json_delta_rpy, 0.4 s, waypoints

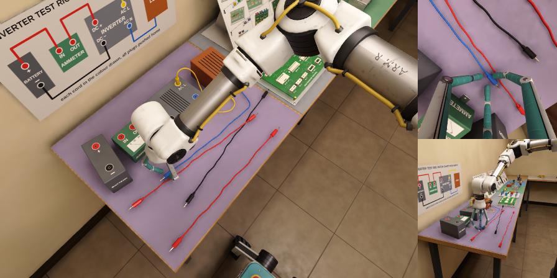R 551 -72 14, 0 0 -100, -27 96 0, 26, tips 0 -19 199, 18 10 200, -16 10 199. Base. Camera 267 91 819, 28 -37 -88, -76 -65 3

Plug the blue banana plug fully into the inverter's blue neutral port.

{"arm": {"position": {"x": 0.0, "y": -0.5, "z": -4.4}, "rotation": {"roll": 0.0, "pitch": -0.1, "yaw": 0.0}, "grip": 0.14, "thumb": {"thumb_x": 0.0, "thumb_y": 0.1, "thumb_z": 0.0}, "index": {"index_x": -2.7, "index_y": -0.9, "index_z": 0.0}, "middle": {"middle_x": 0.1, "middle_y": 0.0, "middle_z": 0.0}}, "base": {"forward": 0.2, "left": 0.0, "turn_left": 0.0}}
